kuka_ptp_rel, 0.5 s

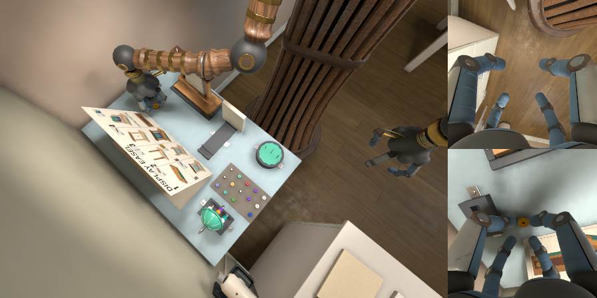R joints -7 26 89 85 -26 -86 -87, 378 -657 859, 0 0 -100, 99 13 0, 44, tips 0 -32 179, 32 0 179, 0 32 179, -32 0 179. L joints 93 60 -136 129 37 -80 99, 347 307 974, 0 0 -100, -71 -71 0, 90, tips 0 55 179, 55 0 179, 0 -55 179, -54 0 179. Torso joints 632. Base. Camera 745 -161 1740, -28 -11 -95, -34 94 -1

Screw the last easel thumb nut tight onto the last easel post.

R: PTP_REL {A1 1.97, A2 -0.18, A3 -0.52, A4 -5.63, A5 -0.28, A6 4.73, A7 0.45}
R: GRIP(43.9)
L: PTP_REL {A1 0.01, A2 0.05, A3 0.06, A4 0.12, A5 0.07, A6 -0.07, A7 0.02}
SET_torso({t1 -1.0})
